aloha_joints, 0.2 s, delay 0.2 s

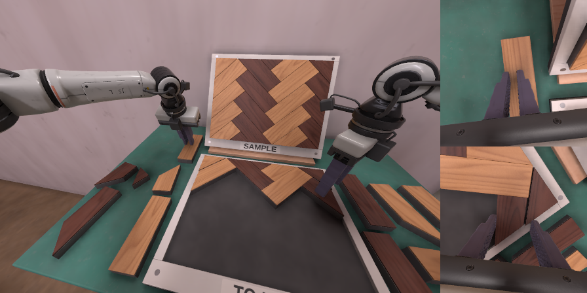R joints 123 49 -114 105 -69 87 12, 441 -240 60, 0 0 -100, 64 -77 0, 61. L joints 110 34 -109 83 -88 71 48, 617 201 37, 35 0 -94, 0 -100 0, 13. Torso joints 373. Base. Camera 156 12 374, 79 11 -60, 14 -99 0
[1.918, 0.601, -1.900, 1.453, -1.537, 1.238, 0.843, 0.10, 2.147, 0.849, -1.982, 1.829, -1.206, 1.515, 0.203, 0.48, 0.373, 0.000, 0.000, 0.000]

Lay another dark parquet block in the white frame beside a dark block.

[1.948, 0.686, -1.902, 1.543, -1.538, 1.258, 0.844, 0.10, 2.197, 0.957, -2.036, 1.782, -1.217, 1.565, 0.420, 0.54, 0.373, 0.000, 0.000, 0.000]
